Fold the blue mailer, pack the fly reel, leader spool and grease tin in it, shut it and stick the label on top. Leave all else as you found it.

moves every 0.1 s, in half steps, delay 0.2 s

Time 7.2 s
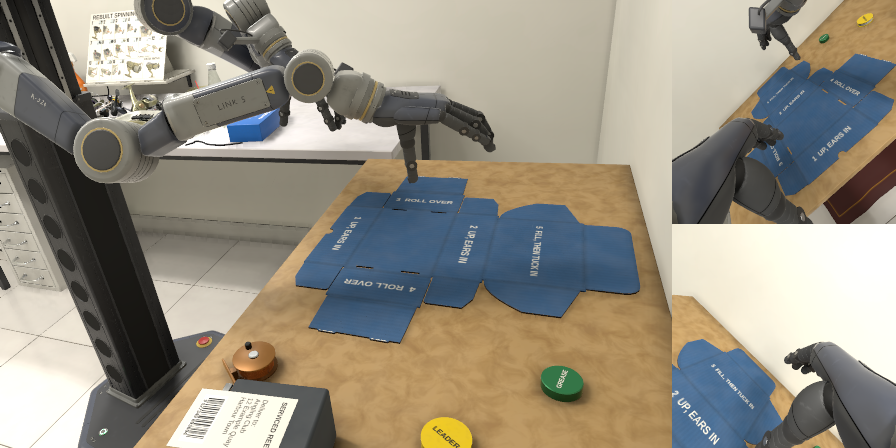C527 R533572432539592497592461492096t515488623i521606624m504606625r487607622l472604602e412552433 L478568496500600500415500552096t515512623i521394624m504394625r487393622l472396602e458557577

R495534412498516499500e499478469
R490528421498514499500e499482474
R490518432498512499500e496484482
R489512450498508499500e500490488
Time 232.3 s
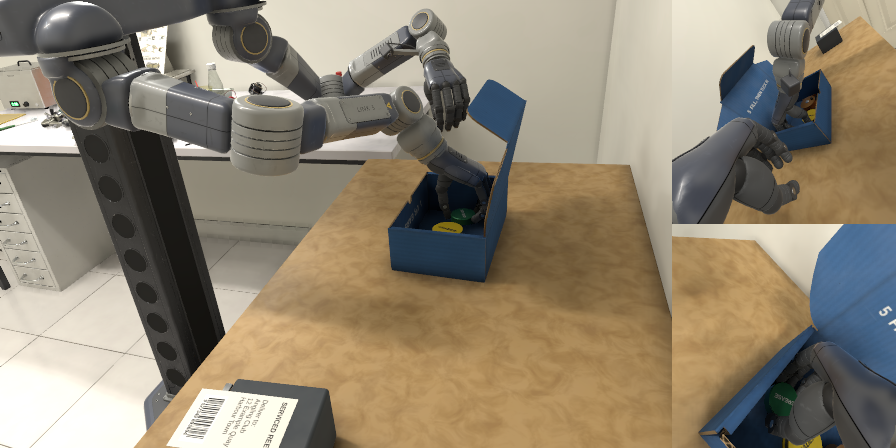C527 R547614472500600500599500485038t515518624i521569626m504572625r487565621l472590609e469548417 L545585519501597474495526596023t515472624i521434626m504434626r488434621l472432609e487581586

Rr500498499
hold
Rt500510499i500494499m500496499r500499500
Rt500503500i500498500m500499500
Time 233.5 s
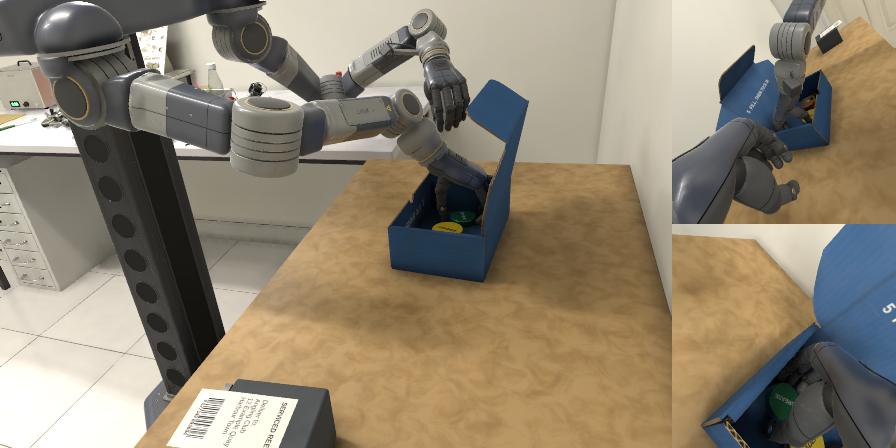C527 R547614472500600500599500485056t515509625i521579626m504582626r487576622l472596606e469548417 L545585519501597474495526596023t515472624i521434626m504434626r488434621l472432609e487581586

Ri500497500l500496502
Ri500494500m500502500l500495502
R498496499i500494500l500495502
R498476499l500495502
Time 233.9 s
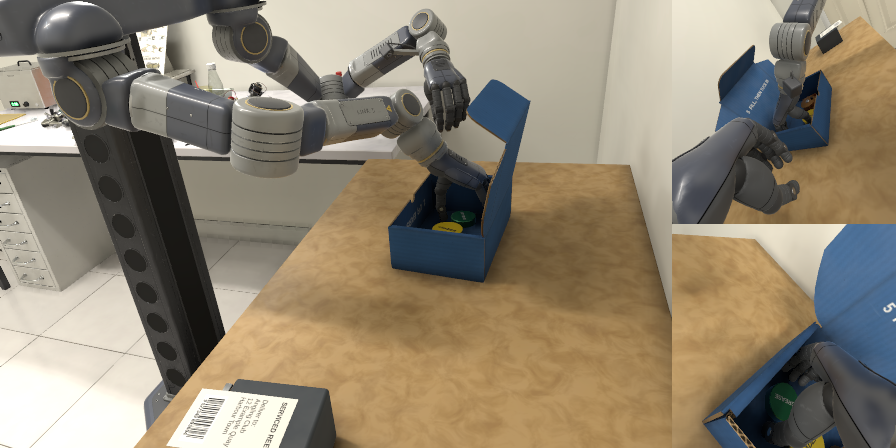C527 R547614472500600500599500485063t515508625i521589625m504584625r487585622l472595607e469548417 L545585519501597474495526596023t515472624i521434626m504434626r488434621l472432609e487581586

R498450499l500495501
R498426499e504460493
R497412498m500499500
R498406499
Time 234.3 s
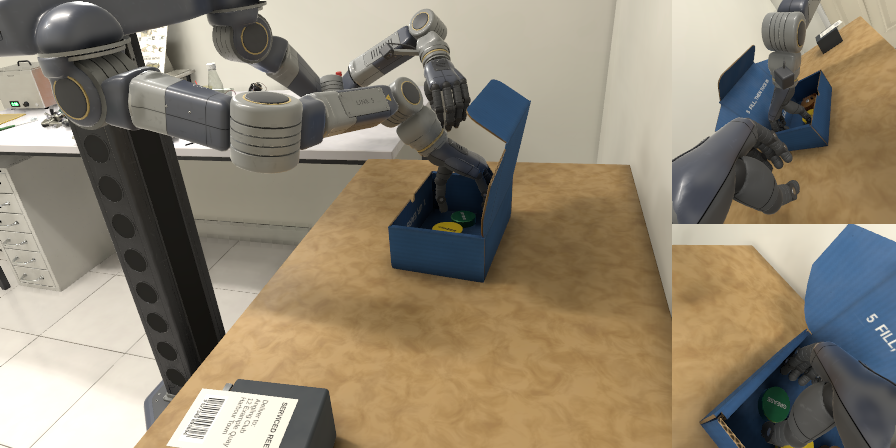C527 R547609472500600500599500485062t515508625i521585625m504586625r487585622l472589609e469546416 L545585519501597474495526596023t515472624i521434626m504434626r488434621l472432609e487581586

R493412496500498500500
R472438477499490497500e479468460
R447464456501480494500
R432478441504476493500
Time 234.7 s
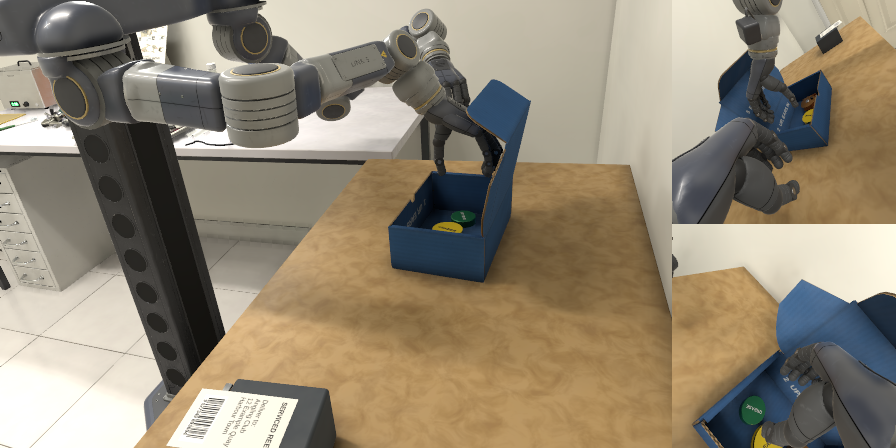C527 R546588471500600500599500486062t515508625i521585625m504585625r487585622l472587609e469537414 L545585519501597474495526596023t515472624i521434626m504434626r488434621l472432609e487581586

R428478436504474493500e419504411
R427482434502472492500e409506417
R429486430502472492500e397508421
R430492424504470493500e385510428
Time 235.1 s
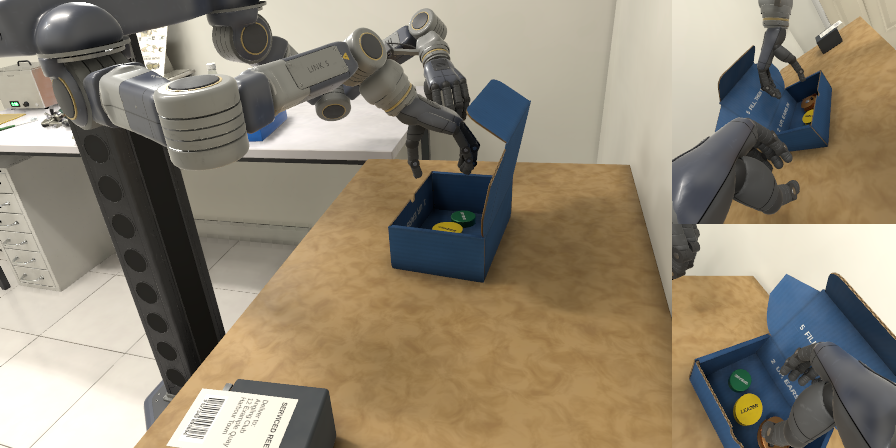C527 R532583458506600502600494505062t515508625i521585625m504585625r487585622l472587609e456535396 L545585519501597474495526596023t515472624i521434626m504434626r488434621l472432609e487581586

R432492420504470493500
R436496418503470490500
R440498415503468490500
R441502414503468490500e389532485
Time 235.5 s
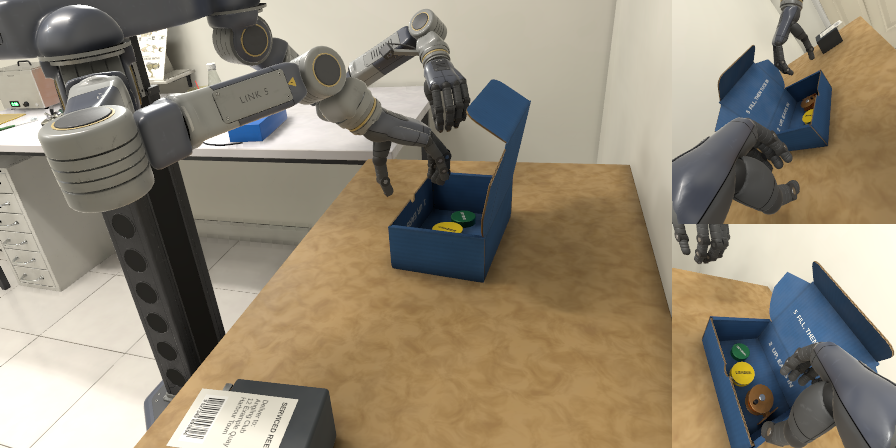C527 R518582442512599506596487526062t515508625i521585625m504585625r487585622l472587609e431537381 L545585519501597474495526596023t515472624i521434626m504434626r488434621l472432609e488581586

R445506414502470492500
R449510416502470492500
R451510420502470492500
R455512422500472491500
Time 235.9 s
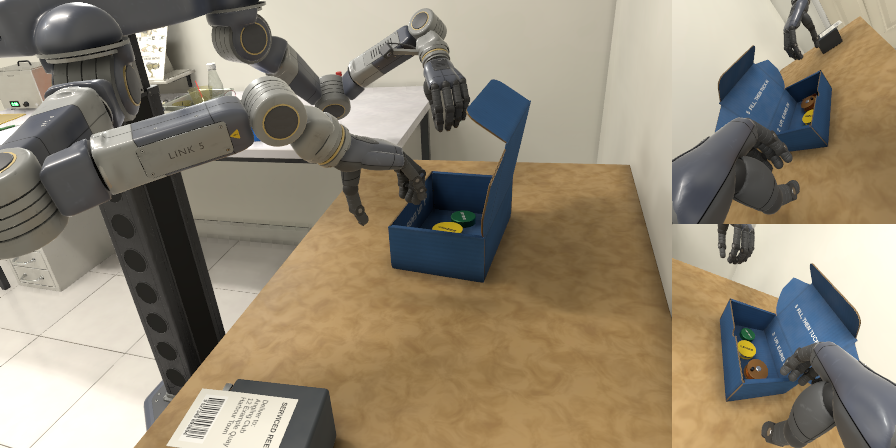C527 R506582424517598512586480547062t515508625i521585625m504585625r487585622l472587609e406545377 L545585519501597474495526596023t515472624i521434626m504434626r488434621l472432609e487581586

R461512430500474491500e472532514
R477506459500484496500
R492502486
hold
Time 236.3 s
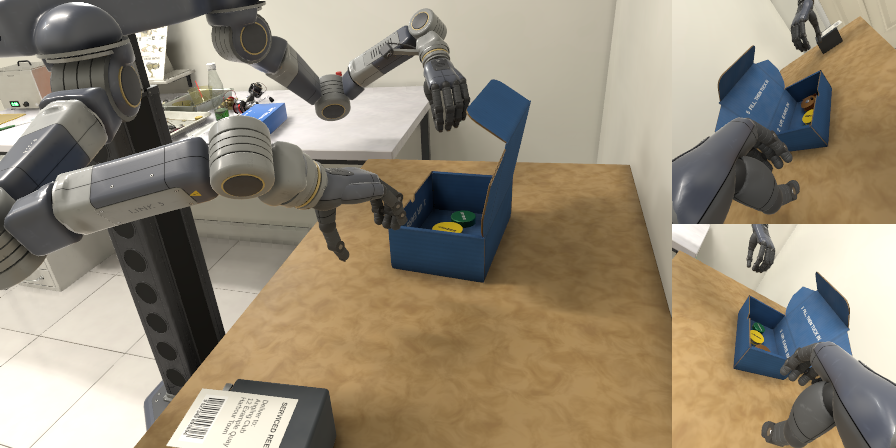C527 R498585409520597517575474561062t515508625i521585625m504585625r487585622l472587609e394557380 L545585519501597474495526596023t515472624i521434626m504434626r488434621l472432609e487581586

hold
hold
R499498502
R500498500
R498498499
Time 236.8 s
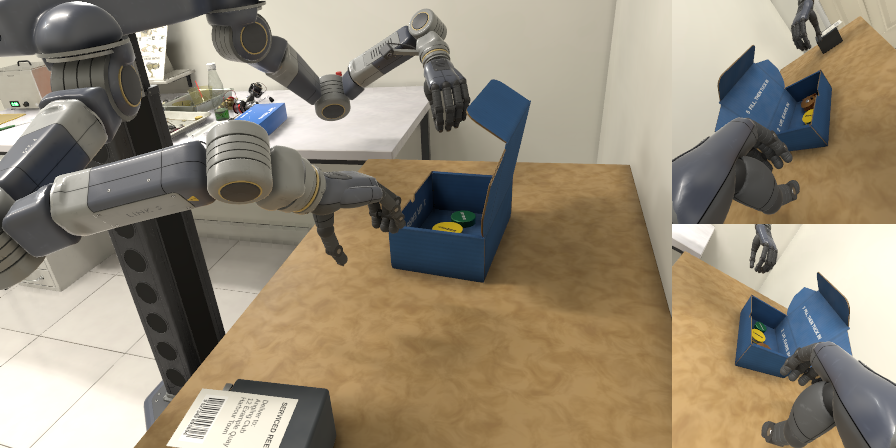C527 R497585407520597517574474562062t515508625i521585625m504585625r487585622l472587609e394557380 L545585519501597474495526596023t515472624i521434626m504434626r488434621l472432609e487581586

R498498499
hold
hold
B500501499
B501509490
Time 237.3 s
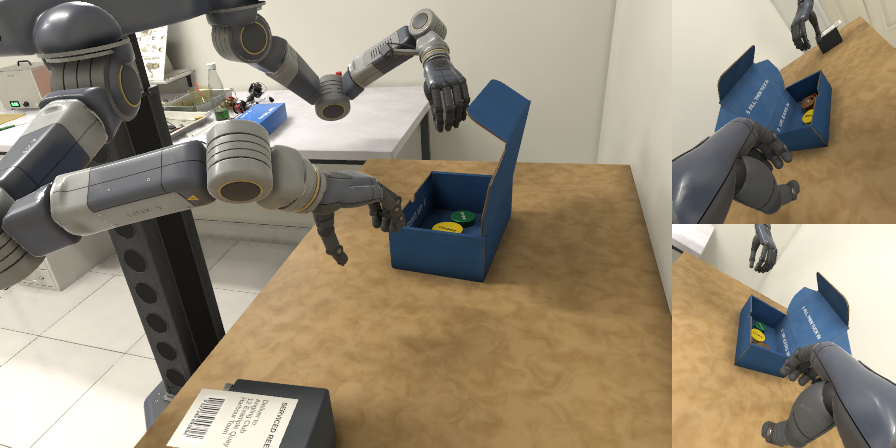C527 R497585407520597517574474562062t515508625i521585625m504585625r487585622l472587609e394557380 L545585519501597474495526596023t515472624i521434626m504434626r488434621l472432609e487581586

B503521476
B505528467
B504523473
hold
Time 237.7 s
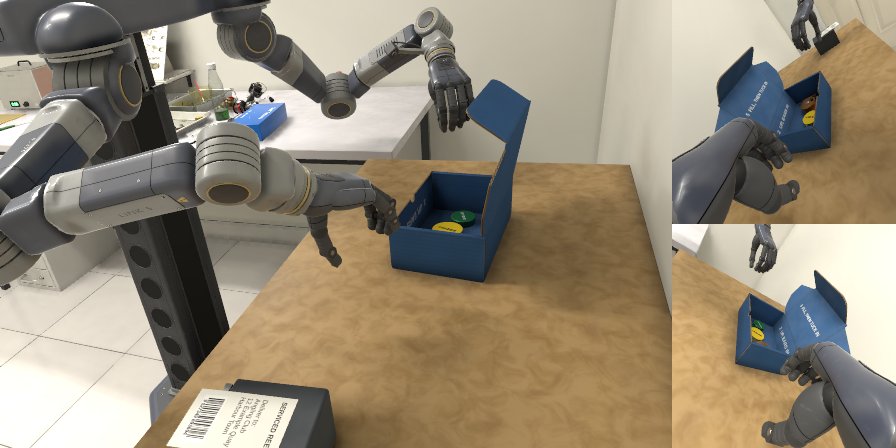C527 R494585407521596516577474559062t515508625i521585625m504585625r487585622l472587609e392556384 L548585516500597474500526597023t515472624i521434626m504434626r488434621l472432609e492581587

hold
hold
hold
hold
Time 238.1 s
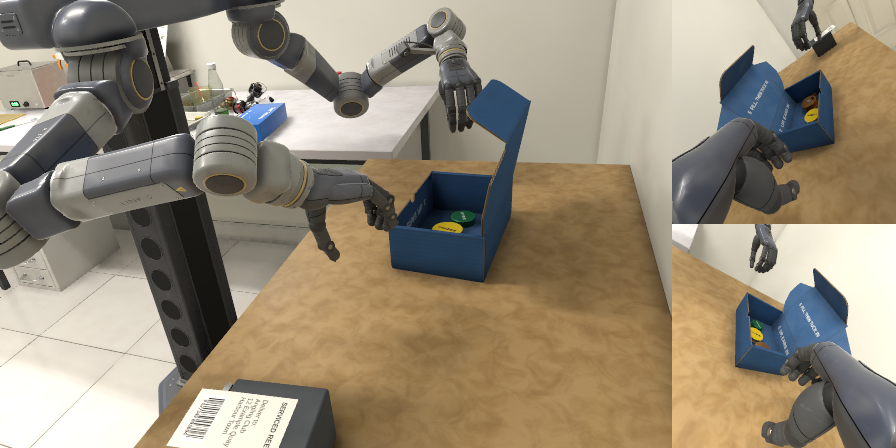C527 R495585410521597515578475556061t515508625i521585625m504585625r487585622l472587609e389557390 L552585517499597474502526596023t515472624i521434626m504434626r488434621l472432609e499581588

hold
hold
hold
hold
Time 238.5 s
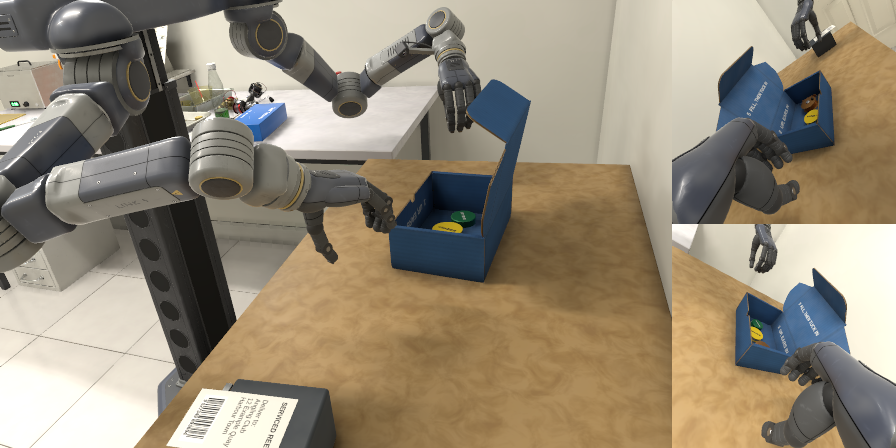C527 R494585409521597515578474556061t515508625i521585625m504585625r487585622l472587609e389557390 L551585516499597474503526597023t515472624i521434626m504434626r488434621l472432609e499581588

R529474489512522511500t500505500i500494500m500494500r500494500l500494500 L524476490501476514500
R561450477525546521500t500511500i500487500m500488500r500488500l500488500 L551454478501452531500
R581440470529558526500t500511500i500487500m500488500r500488500l500488500e565430475 L565444470502442538500
R584444469533562528500t500510500i500488500m500488500r500488500l500488500e569420479 L568446465502436540500
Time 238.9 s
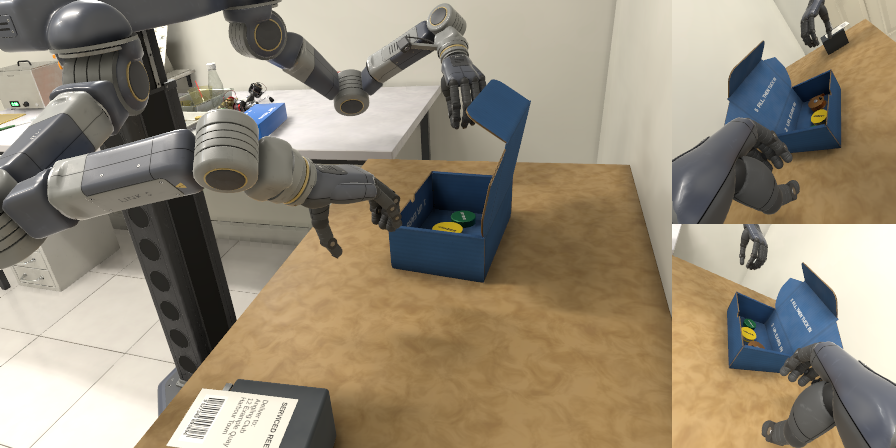C527 R498581407518597519586475545056t515511625i521581625m504581625r487582622l472583609e391555389 L554581514495597474489525596023t515472624i521434626m504434626r488434621l472432609e500579587

R584448469534564529500t500510500i500496500m500495500r500494500l500495500e576420488 L567448460504432541500
R586456473533564528500t500505500i500496500m500495500r500494500l500495500e584428497 L563454453504432541500
R592462488529560526500t500505499i500497500m500497500e592436508 L557462440502434540500e526468478
R596470506527554525500i500499500m500498500e599444517 L550468427503436539500e547444446
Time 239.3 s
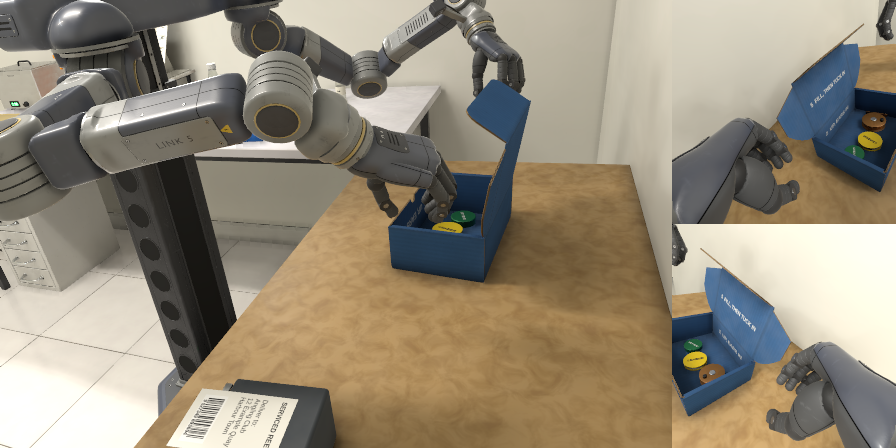C527 R516570401510593536600491497030t515524625i521569625m504569625r487569622l472571609e406538384 L569570506479593470440511579023t515472624i521434626m504434626r488434621l472432609e512568583

R594476521526550524500t501508498i500496499m500498499e600452527 L544472414504440537500e546438432
R584484527521544519500t500501500i501500500m500499500e592462532 L534478416503448531500e537446427
R549492519513526510500t500505499i500497500m500498500 L515490449501468519500e519472454
R514494508505510503500t501508498i500496499m500497499 L503494483e507488483
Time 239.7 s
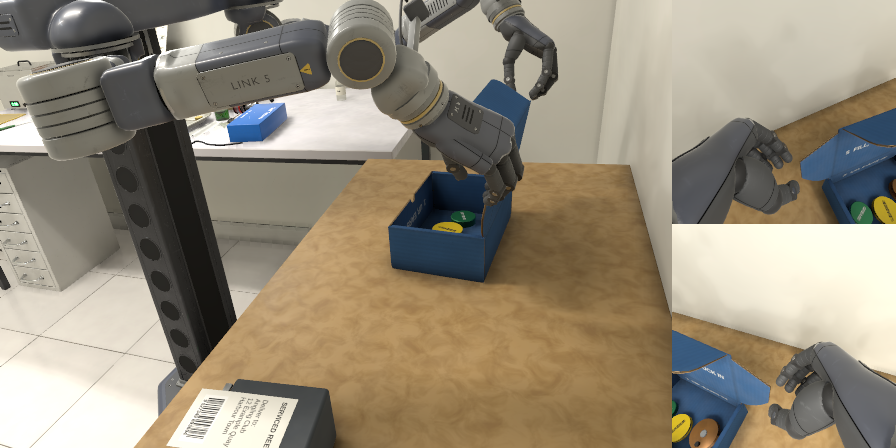C527 R535564402510586550592511463023t515528624i521566625m504566625r487566622l472568609e427526388 L579564491469587461413491548023t515472624i521434626m504434626r488434621l472432609e522555572

R496498502500502500500t500498501i500500501m500501500 L496498500
Ri500502501
Rm500502501 L497500501500500500500
hold
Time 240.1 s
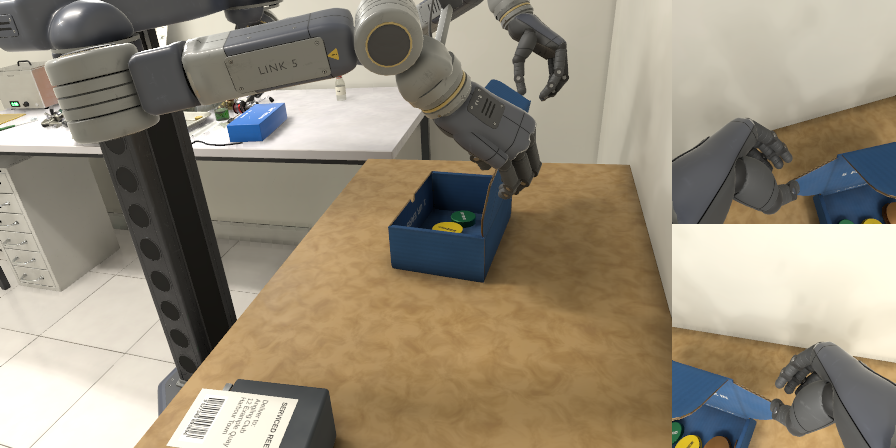C527 R542563405512584553587517453017t516532623i521564625m504565625r487566622l472568609e433523390 L581563484468585457408483535023t515472624i521434626m504434626r488434621l472432609e524552566

hold
R497502501
hold
hold
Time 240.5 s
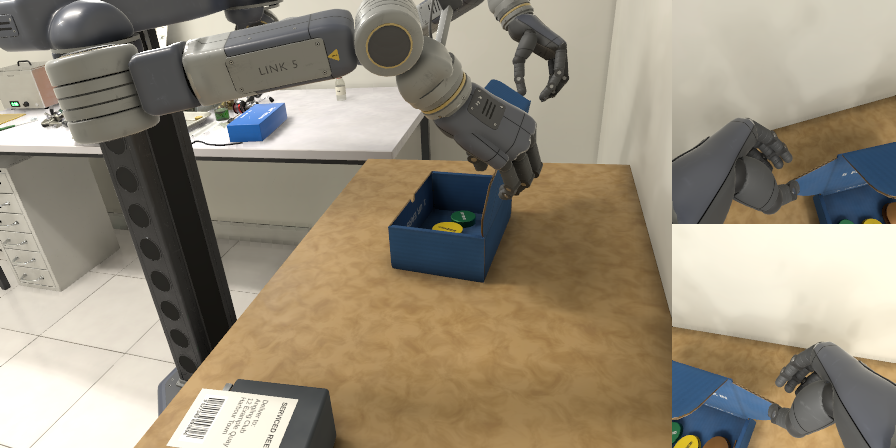C527 R542563404512584553587517453022t515528624i521565626m504566625r487566622l472568609e433523390 L581563484468584457408483535023t515472624i521434626m504434626r488434621l472432609e524552566

R497498501
hold
R499504506 L495506497
R499518513 L491518492
R500528521 L486528488
R503532523 L484532484498500499500
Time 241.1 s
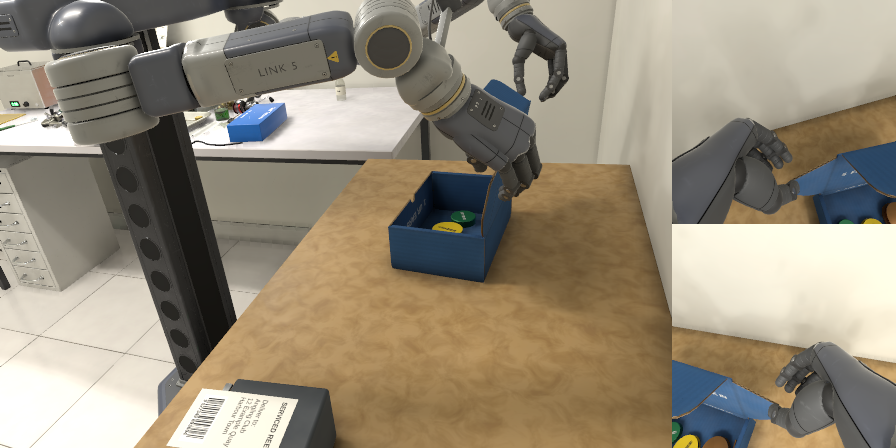C527 R542564405512584553587517453022t515528624i521565626m504566625r487566622l472568609e433524390 L580563484468584457408483535023t515472624i521434626m504434626r488434621l472432609e524552566

R503532523 L484534484
R502530522499500497500 L486530485
R500522516e502502501 L488522489
R498510508e503496502
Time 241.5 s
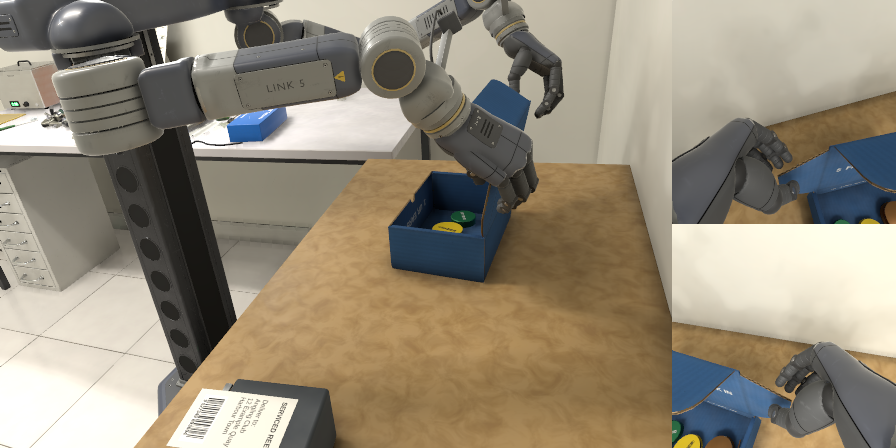C527 R543571409512584553587517453022t515528624i521565626m504566625r487566622l472568609e434527390 L578570481468584457408483535023t515472624i521434626m504434626r488434621l472432609e523557566

Re508502502
L497498501
hold
Rt500506500i500494500m500495500r500494500l500495500 Lt500495500i500506500m500506500r500504500l500505500
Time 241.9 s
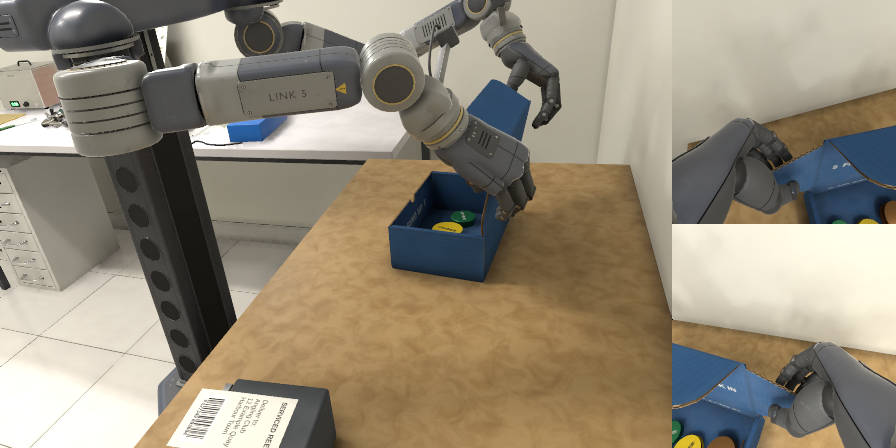C527 R543574411513584553587516453022t515528624i521565626m504566625r487566622l472568609e434527390 L576573479468584457408483535023t515472624i521434626m504434626r488434621l472432609e522559566

hold
Ri500494500m500495500r500494500l500494500 Lt500495500i500507500m500506500r500504500l500505500
Rt500505500i500494500m500495500r500494500l501494500 Lt500496500i500507500m500506500r500504500l500505500
Rt500504500i500494500m500495500r500494500l501494500 Lt500496500i500507500m500506500r500504500l500505500
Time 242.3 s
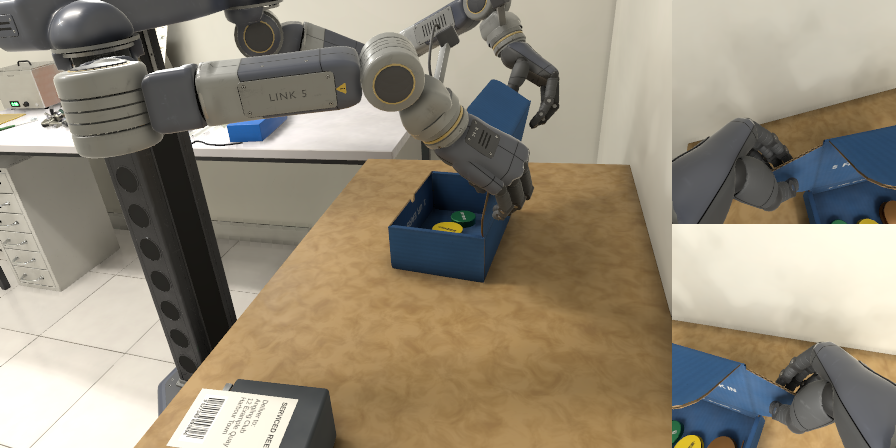C527 R543574411513584553587516453013t515533625i521560626m504561625r487561622l472564609e434527390 L576573479468584457408483535014t515468624i521439626m504439626r488437621l472436609e522559566

Rt500505500i500493500m500494500r500494500l500494500 Lt500496500i500507499m500506499r500504500l500505500
Rt500505500i500494500m500494500r500494500l500495500 Lt500496500i500505499m500506499r500504500l500505500
Rt500503500m500494500l500495500 Lt500496500r500504500l500505500
Rt500509496i500493497m500499498r500497499l500494500 Lt500496499i500503499m500501500r500508500l500508500
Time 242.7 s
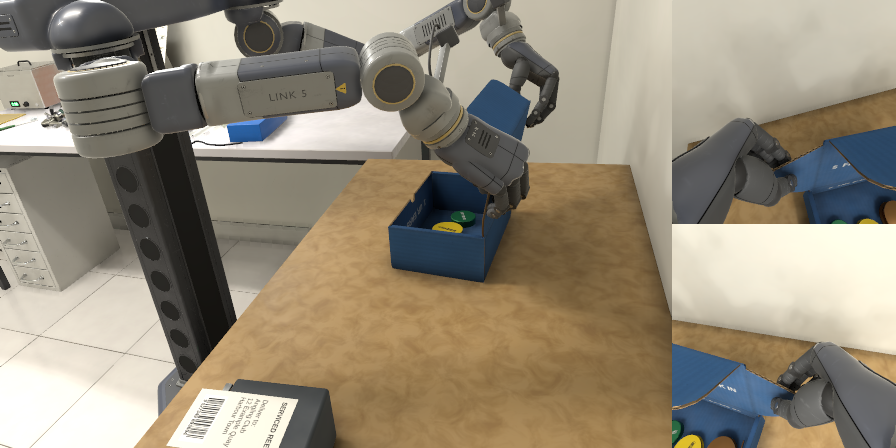C527 R543574411513584553587516453002t515537625i521554626m504555626r487554622l472557609e434527390 L576573479468584457408483535002t515464624i521447626m504446625r488442621l472442609e522559566

Rt502520492i499491496m500498497r501496498 Lt501486495i500508497m500502498r500509500
Rt503528487i499488494m500497497r501496498 Lt503477490i499512495m501505497
Rt503527488m500496498 Lt503475488i499513494m501506496r501504498
Rt503527488i499487494m500495498l500499500 Lt503475489i498514494m500507497r501505498
